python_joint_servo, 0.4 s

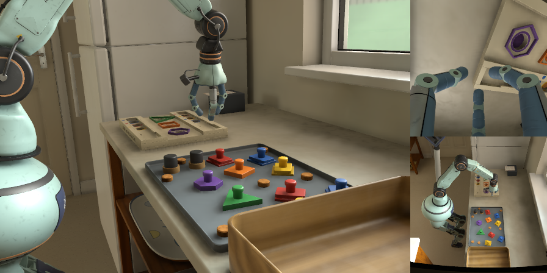R joints -6 22 101 13 46 -82, 474 97 92, 1 18 -98, 20 96 18, 37, tips 0 -27 147, 23 13 147, -23 13 147. Torso joints 209. Base. Camera 43 -945 321, 36 90 -26, 92 -38 -5
arm.servo_j([-0.104, 0.391, 1.757, 0.231, 0.800, -1.426])
arm.gripper.move(0.037)
arm.move_thumb(0.000, -0.027, 0.147)
arm.move_index(0.023, 0.013, 0.147)
arm.move_middle(-0.023, 0.013, 0.147)
torso.move(0.209)
base.move(0.000, 0.000, 0.000)

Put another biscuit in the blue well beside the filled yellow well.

arm.servo_j([0.070, 0.365, 1.797, 0.189, 0.817, -1.536])
arm.move_index(0.024, 0.013, 0.147)
arm.move_middle(-0.024, 0.014, 0.147)
